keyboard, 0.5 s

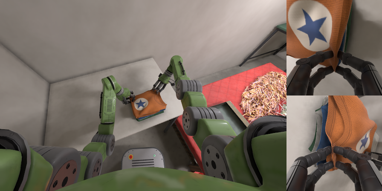R 101 680 462, -50 74 -45, -55 -67 -49, 0, tips 18 -10 144, 18 6 143, -18 9 145, -18 -8 144. L -94 681 390, 34 93 15, -85 37 -38, 2, tips 19 10 144, 18 -8 144, -18 -7 144, -18 9 144. Base. Head -3 58. Camera 771, 0 85 53, 100 0 0

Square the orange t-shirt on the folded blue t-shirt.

R> z20 thumb 0 -23 10 index 0 33 15 middle 0 34 16 ring 0 -33 16 L> x2
